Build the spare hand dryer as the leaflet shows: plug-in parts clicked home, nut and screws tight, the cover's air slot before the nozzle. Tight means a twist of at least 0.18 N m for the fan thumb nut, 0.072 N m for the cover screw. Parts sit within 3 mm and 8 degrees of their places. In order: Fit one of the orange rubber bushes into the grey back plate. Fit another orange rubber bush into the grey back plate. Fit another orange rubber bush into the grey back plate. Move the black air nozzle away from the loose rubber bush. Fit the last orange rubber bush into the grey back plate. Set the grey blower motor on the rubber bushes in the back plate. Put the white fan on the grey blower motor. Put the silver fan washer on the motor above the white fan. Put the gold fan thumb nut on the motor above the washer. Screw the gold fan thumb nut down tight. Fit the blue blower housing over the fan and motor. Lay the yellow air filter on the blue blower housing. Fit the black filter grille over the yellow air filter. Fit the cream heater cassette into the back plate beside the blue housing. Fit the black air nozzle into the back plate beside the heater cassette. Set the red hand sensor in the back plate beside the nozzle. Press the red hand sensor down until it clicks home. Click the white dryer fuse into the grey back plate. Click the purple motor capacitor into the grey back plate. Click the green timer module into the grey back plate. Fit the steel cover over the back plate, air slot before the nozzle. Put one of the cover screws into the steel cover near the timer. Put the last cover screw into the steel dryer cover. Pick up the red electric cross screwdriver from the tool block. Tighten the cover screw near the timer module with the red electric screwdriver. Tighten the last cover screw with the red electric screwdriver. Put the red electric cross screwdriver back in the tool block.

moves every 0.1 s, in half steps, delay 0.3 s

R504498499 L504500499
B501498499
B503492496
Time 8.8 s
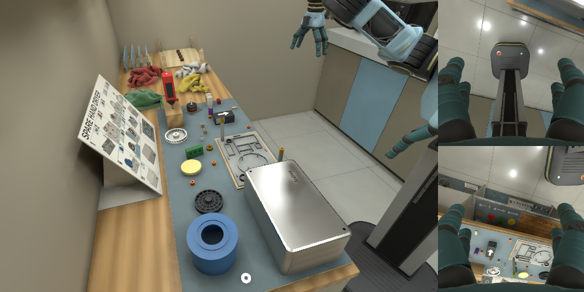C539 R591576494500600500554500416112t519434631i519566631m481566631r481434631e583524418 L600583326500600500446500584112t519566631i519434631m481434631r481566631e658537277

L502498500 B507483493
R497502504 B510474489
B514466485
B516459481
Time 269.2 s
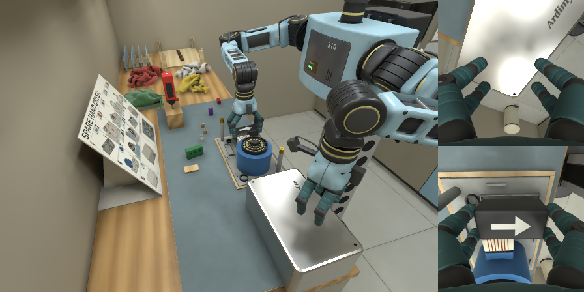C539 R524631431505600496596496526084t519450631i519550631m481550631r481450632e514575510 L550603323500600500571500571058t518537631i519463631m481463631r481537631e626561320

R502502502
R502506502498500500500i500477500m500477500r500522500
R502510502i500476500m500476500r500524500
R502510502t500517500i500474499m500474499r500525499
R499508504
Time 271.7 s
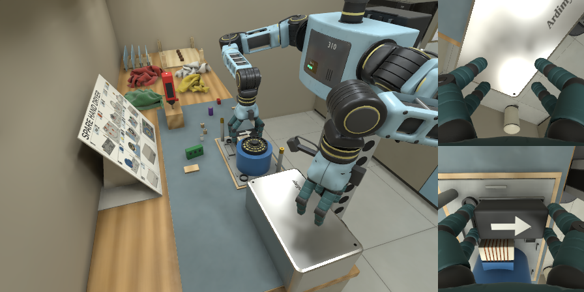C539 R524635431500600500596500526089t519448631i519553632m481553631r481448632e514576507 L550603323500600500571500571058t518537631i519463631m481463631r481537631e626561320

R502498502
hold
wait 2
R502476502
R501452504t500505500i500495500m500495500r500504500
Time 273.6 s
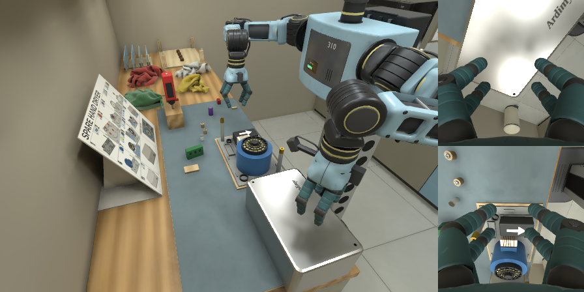C539 R514612457498599489596505527034t519475631i519526631m481526631r481473632e525566541 L550603323500600500571500571058t518537631i519463631m481463631r481537631e626561320

R472522607487500502500t500499500i500499500m500499500r500502500
R474526605489500502500t500498501
R474530605489500504500t500496501i500505501
R477534603489500504500r500498500
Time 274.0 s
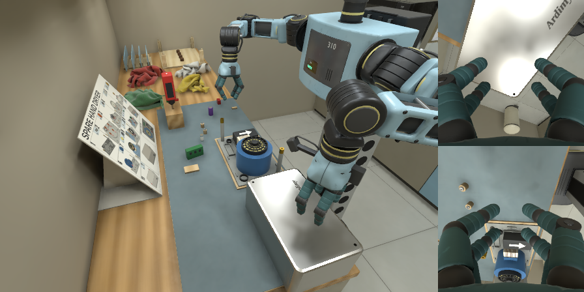C539 R509614472497598483596508527023t519480630i519520631m481520630r481479631e536566553 L550603323500600500571500571058t518537631i519463631m481463631r481537631e626561320

R477536603489500504500
R479540602489500502500m500501500
R482546598489500502500
R484550588491500502500
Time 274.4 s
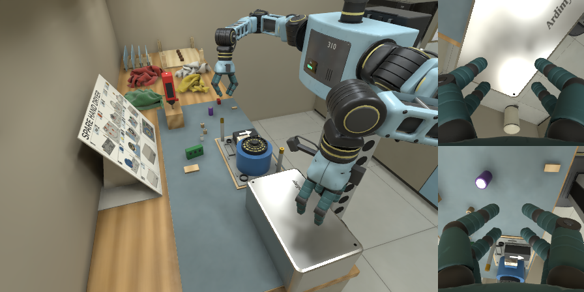C539 R505618488495597476596511527028t519478631i519522631m481521631r481478631e552563564 L550603323500600500571500571058t518537631i519463631m481463631r481537631e626561320

R486550577493500503500
R492548555495500503500
R495542536
R499528516
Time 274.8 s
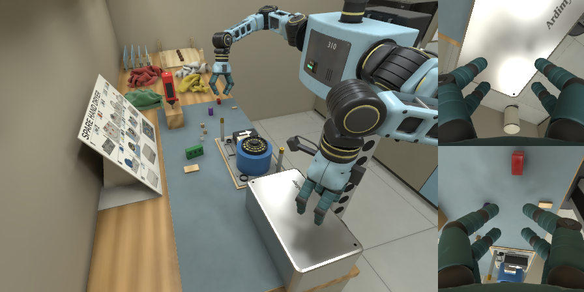C539 R501627506494595469595514526028t519478631i519522631m481522631r481478631e565559568 L550603323500600500571500571058t518537631i519463631m481463631r481537631e626561320

hold
R502504500500500500500
hold
hold
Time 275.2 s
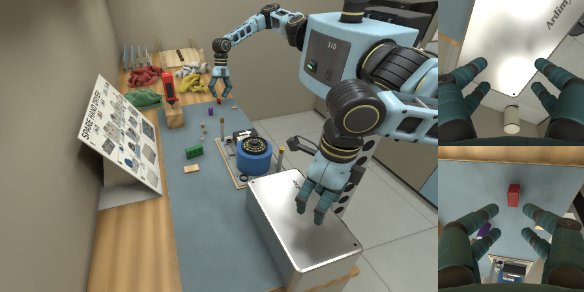C539 R500633511493594468595516526028t519478631i519522631m481522631r481478631e566559568 L550603323500600500571500571058t518537631i519463631m481463631r481537631e625561320

hold
hold
R502498500
R502496498
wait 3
R500512500
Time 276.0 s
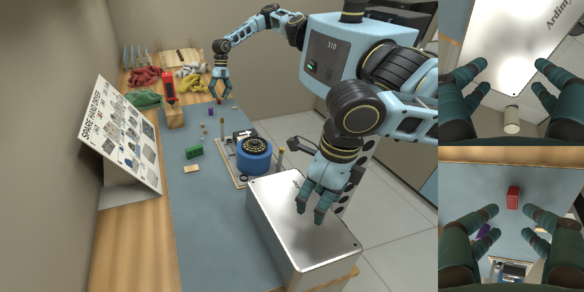C539 R500633511493594468595516526028t519478631i519522631m481522631r481478631e566559568 L550603323500600500571500571058t518537631i519463631m481463631r481537631e625561320

R500524498500502500500
R500532498
R502530500
R502520502
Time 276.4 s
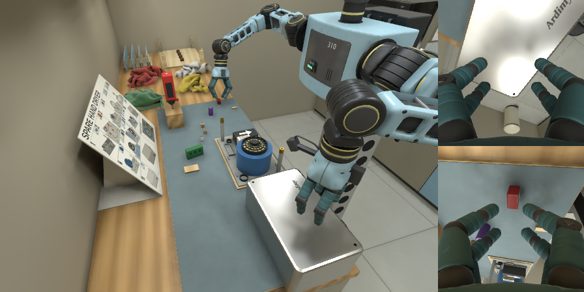C539 R500634511493594468595516526028t519478631i519522631m481522631r481478631e565559568 L550603323500600500571500571058t518537631i519463631m481463631r481537631e625561320

hold
hold
Rt500505500i500495500m500495500r500505500
hold
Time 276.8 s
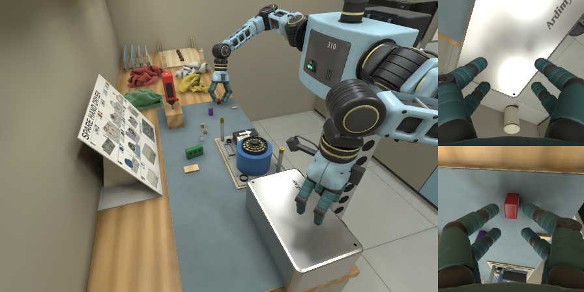C539 R500638511493594468595515525028t519478631i519522631m481522631r481478631e564560568 L550603323500600500571500571058t518537631i519463631m481463631r481537631e625561320

Rt500505500i500495500m500495500
Rt500505500i500495500m500495500r500505500
Rt500505500i500495500m500495500r500505500
Rt500501500i500498500m500499500r500501500
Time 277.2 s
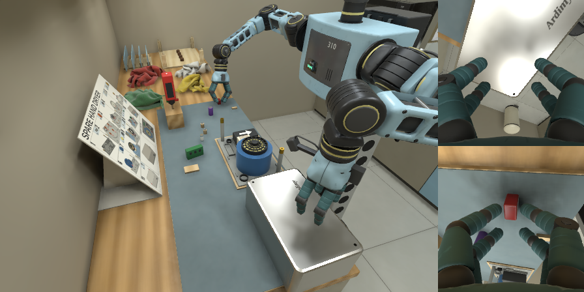C539 R500638511493594468595516525021t519482631i519519631m481518631r481482631e564560568 L550603323500600500571500571058t518537631i519463631m481463631r481537631e626561320

Rt500506497i500490496m500491496r500509496
Rt500512494i500481491m500482492r500518492
Rt500515493i500477489m500479490r500521490
Ri500477488
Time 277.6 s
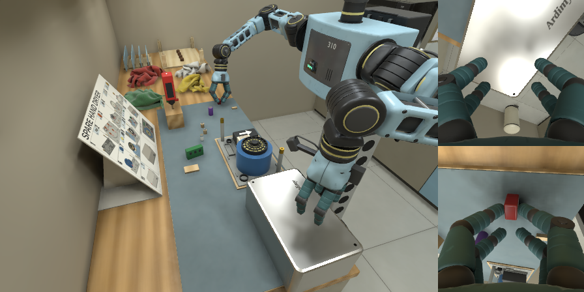C539 R500638511493594468595516525014t519485631i519515631m481514631r481486631e564560568 L550603323500600500571500571058t518537631i519463631m481463631r481537631e625561320

Rt500514494i500476488m500486493
hold
Ri500477489m500487493
hold
hold
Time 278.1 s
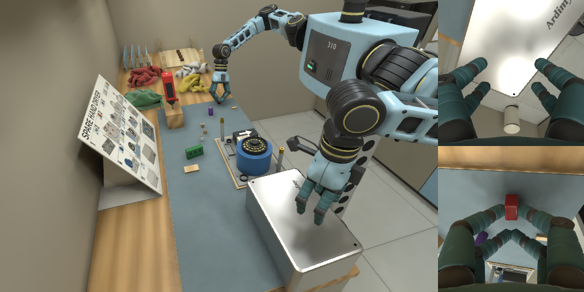C539 R500638511493594468595516525010t519487630i519514630m481505627r481494627e564560568 L550603323500600500571500571058t518537631i519463631m481463631r481537631e625561320

R499476494t500513495i500478490m500488494r500512494
R493454484
R477430461498500502500
R463422438
R451422414498498502500t500511496i500480491m500489495r500510495
R448428399495498503500m500490495
R450436389i500481491m500491495r500509496e408522458
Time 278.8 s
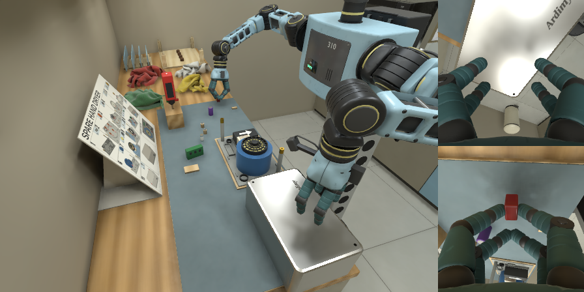C539 R498633509493594468595516525010t519487630i519514631m481505628r481494627e563560568 L550603323500600500571500571058t518537631i519463631m481463631r481537631e625561320

R457442382495500503500t500510496i500482492m500492496r500508496e411516453
R468446376495498503500i500483492
R477450374493498505500t500509497i500483493m500493497r500507497
R492456370493498505500i500484493
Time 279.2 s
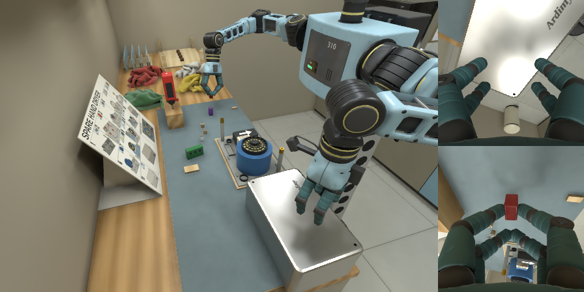C539 R489620491492594466595517526010t519487630i519514631m481505628r481494628e548564561 L550603323500600500571500571058t518537631i519463631m481463631r481537631e626560320

R506460369493500505500
R527464369493500505500m500494497r500506497
R544470372493498505500t500508497i500485494
R565478380493498505500i500486494m500495498r500505498e452498440
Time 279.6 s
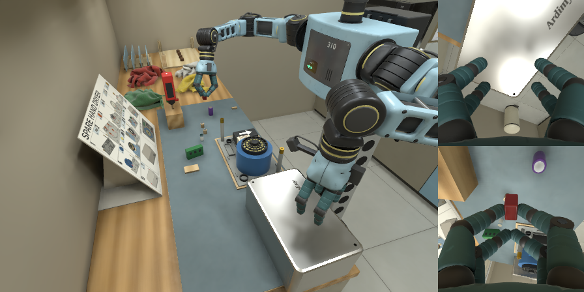C539 R485613473491593463595519526011t519487630i519514631m481506628r481494628e537566554 L550603323500600500571500571058t518537631i519463631m481463631r481537631e626561320

R580484389493498505500
R592492399491498504500m500496498r500504498
R603498407
R611506417493498503500t500507498i500487495
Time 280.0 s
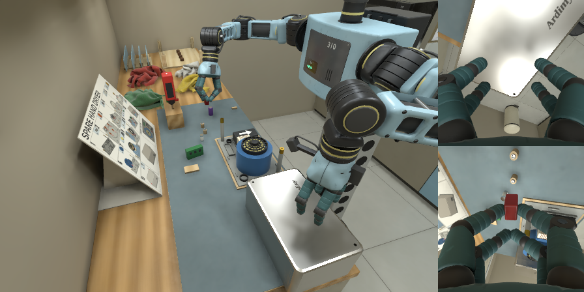C539 R490608452489591461594522526011t519487630i519514631m481506628r481494628e527566543 L550603323500600500571500571058t518537631i519463631m481463631r481537631e626561320

R618514424493498503500
R620524433493498503500
R623534442
R619546449494498501500i500488495m500497498r500503498
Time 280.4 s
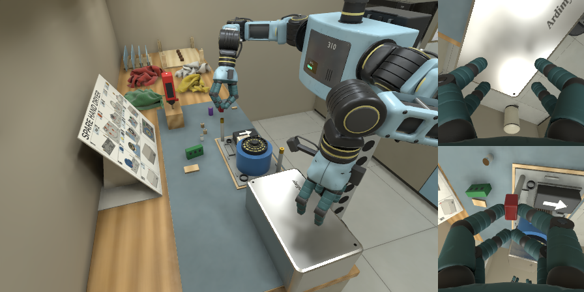C539 R507608434487589457593526526011t519487631i519514631m481506628r481493628e520567532 L550603323500600500571500571058t518537631i519463631m481463631r481537631e626561320

R612562456t500506498m500498499r500503499e484538432
R594580467496500501500i500489496r500502499e491542441
R571594477r500503499
R543590490m500497499
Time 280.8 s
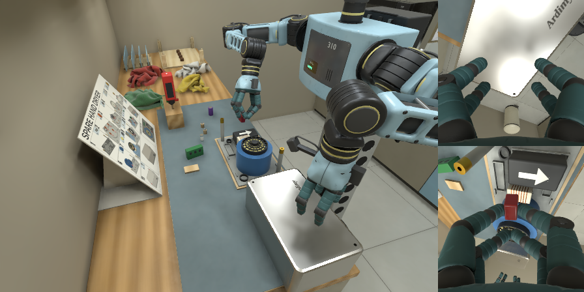C539 R524612425486588455593528526011t519487631i519514631m481506628r481493628e517570524 L550603323500600500571500571058t518537631i519463631m481463631r481537631e626561320

R521574498
R507548503
hold
hold
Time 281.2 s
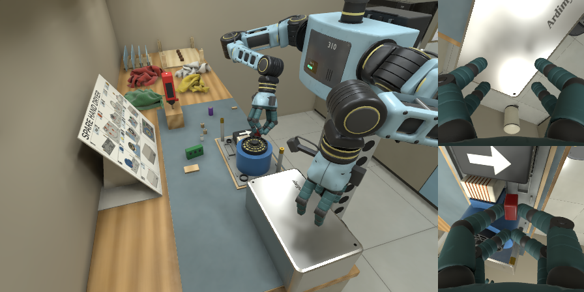C539 R537626419486588454592529525011t519486631i519514631m481506628r481493628e516578516 L550603323500600500571500571058t518537631i519463631m481463631r481537631e626561320

hold
hold
Rm500498499r500502499
hold
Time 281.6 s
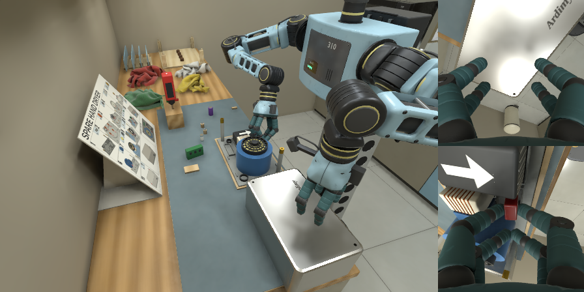C539 R538632420486587454592529525011t519486631i519514631m481506628r481493628e517581516 L550603323500600500571500571058t518537631i519463631m481463631r481537631e626561320

Ri500490496
R499498504
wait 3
R504502503498498502500
R505506505497496504500
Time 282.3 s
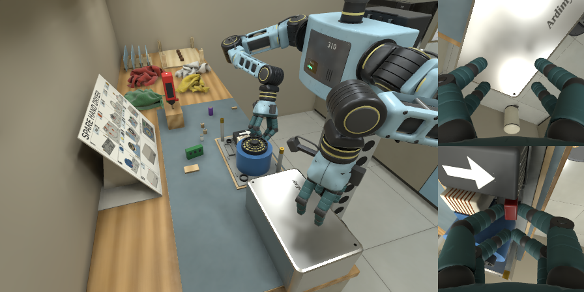C539 R537632420486588454592528525011t519486631i519514631m481507628r481493628e517581516 L550603323500600500571500571058t518537631i519463631m481463631r481537631e626561320

R505510505497496504500
R503510505
R503508505502500502500
R503506505506500503500
R504504501513502505500
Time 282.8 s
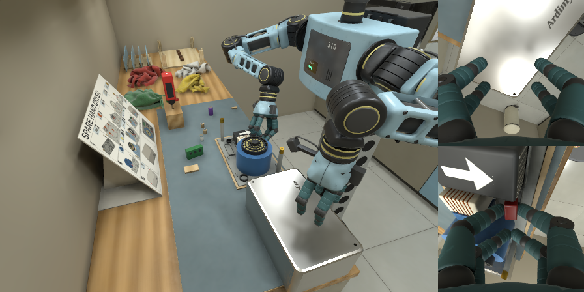C539 R538633420485587453592530526011t519486631i519514631m481507628r481493628e518582517 L550603323500600500571500571058t518537631i519463631m481463631r481537631e626561320

R505506497519502506500
R503506496517502505500
R502508498512502502500
hold
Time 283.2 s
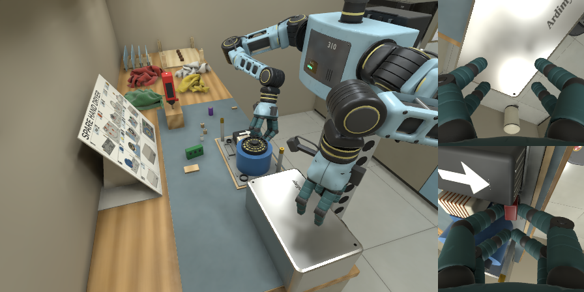C539 R538634420484588456591531528011t519486631i519514631m481507628r481493628e517582513 L550603323500600500571500571058t518537631i519463631m481463631r481537631e626561320

R501502504
R501500504
hold
hold
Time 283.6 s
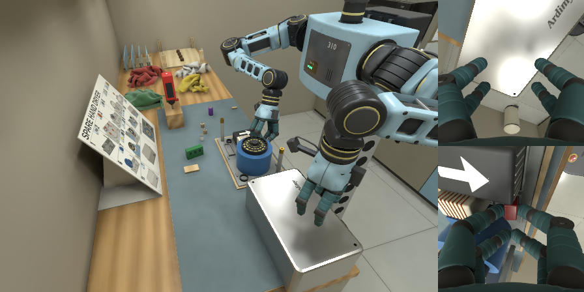C539 R538636420482591462591530529011t519486631i519514631m481507628r481493628e516582510 L550604323500600500571500571058t518537631i519463631m481463631r481537631e626561320

Rt500503499i500494498m500499500r500501500
Rt499500500i500501500m500499500r500499500
Rt500498500i500502500m500502500r500498500
Rt500496500i500504500m500504500r500496500
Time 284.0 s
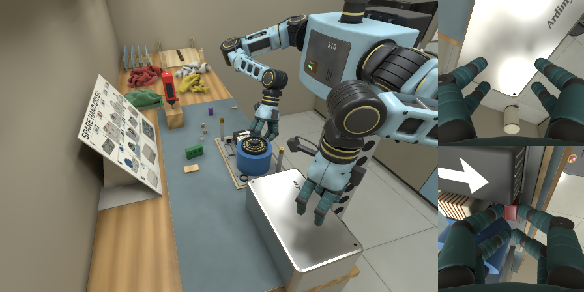C539 R538636420482591462591530529011t519486631i519514631m481507628r481493628e516582510 L550603323500600500571500571058t518537631i519463631m481463631r481537631e626561320

hold
Ri500501500m500505501r500497501
Rm500505501r500496501
Rr500497501
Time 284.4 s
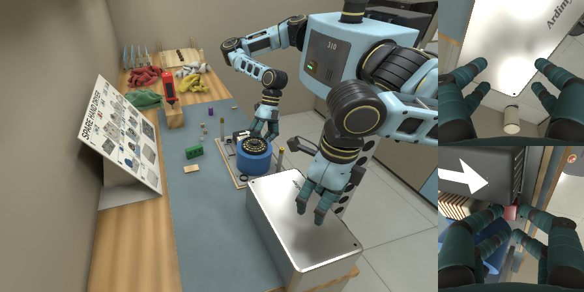C539 R538636420482591462591530529018t518483631i519517631m481509629r481490628e516582510 L550603323500600500571500571058t518537631i519463631m481463631r481537631e626561320

hold
Rm500501500
hold
hold
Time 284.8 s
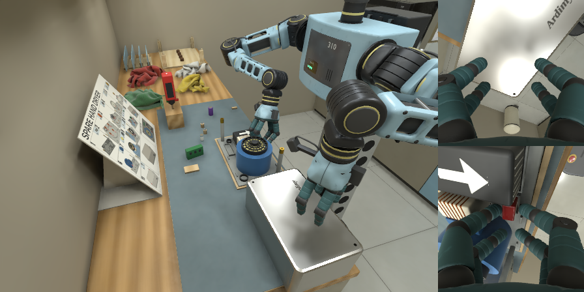C539 R538636420482591462591530529020t518482631i519518631m481514629r481487629e516582510 L550603323500600500571500571058t518537631i519463631m481463631r481537631e626561320

hold
R502498502
R504486503500498500500
R507474503500496498500
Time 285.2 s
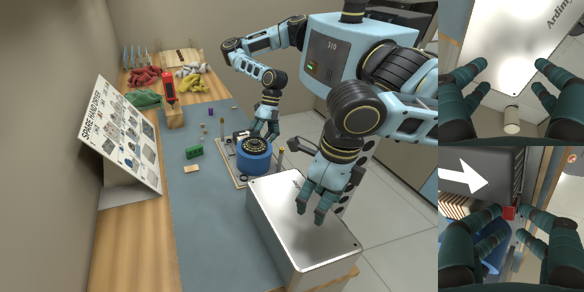C539 R538636420482591462591530529020t518482631i519518631m481514629r481486629e516582510 L550603323500600500571500571058t518537631i519463631m481463631r481537631e626561320

R509474504503490494500
R509482504506486491500m500501501r500498501
R509492506506482489500i500501500m500503501r500497501
R509494506506482487500r500497501
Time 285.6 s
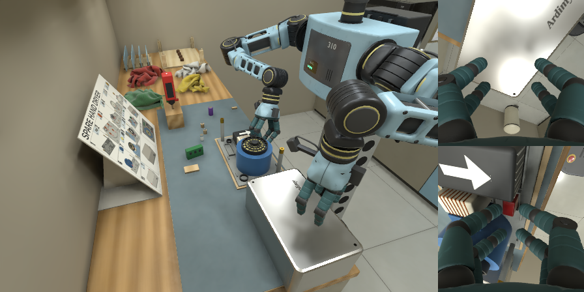C539 R539633420484591463591529531020t518482631i519517631m481514629r481486629e516581510 L550603323500600500571500571058t518537631i519463631m481463631r481537631e626561320

R509496506506482487500m500503501r500497501
R509496506506482487500e498488500
R507496505506482489500e498490502
R507498505504484491500e498488502
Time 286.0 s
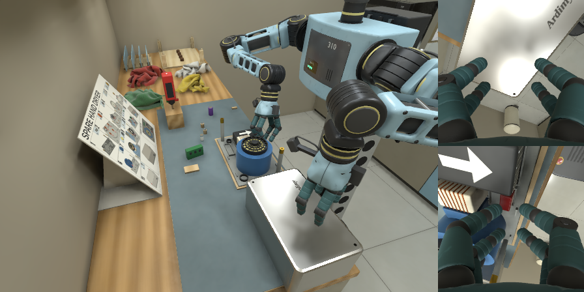C539 R540632420492593465589522539020t518482631i519518631m481517630r481484630e516579511 L550603323500600500571500571058t518537631i519463631m481463631r481537631e626561320

R505504505503488493500e500496500
R506512503
R506520503
R504524503500500500500
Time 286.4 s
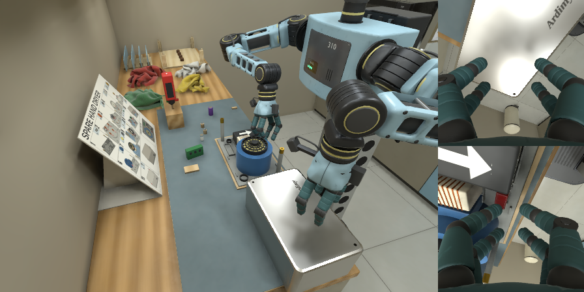C539 R541632421501594467586516548021t518482631i519518631m481518631r481482631e515578511 L550603323500600500571500571058t518537631i519463631m481463631r481537631e626561320

R504522503
R503524505
R504522503
hold
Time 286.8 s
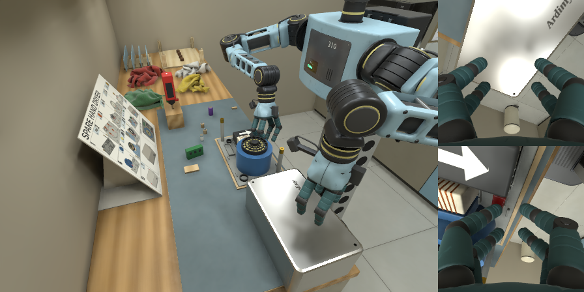C539 R542634421503595468585515550021t518481631i519518631m481518631r481482631e515578511 L550603323500600500571500571058t518537631i519463631m481463631r481537631e626560320

R504520503
R504518503t501501502
R504508503
R502498502501502496500
